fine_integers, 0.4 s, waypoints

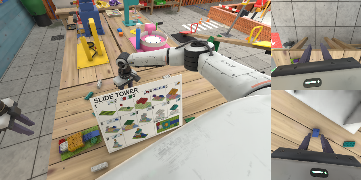R 544 -197 49, 1 0 -100, -21 98 0, 45. L 561 320 78, 0 0 -100, 100 -3 0, 41. Base. Head -29 50. Camera 137 -37 611, 56 -31 -77, -48 -88 0
54446,-19732,4914,-3245,31170,46,4458,56050,32009,7789,-22494,-21919,-55,4056,0,0,0,-5017,8757

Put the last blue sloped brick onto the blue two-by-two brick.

54227,-19971,1897,-3135,31212,37,4458,56039,32010,7786,-22492,-21920,-50,4056,-3,6,1,-5017,8757
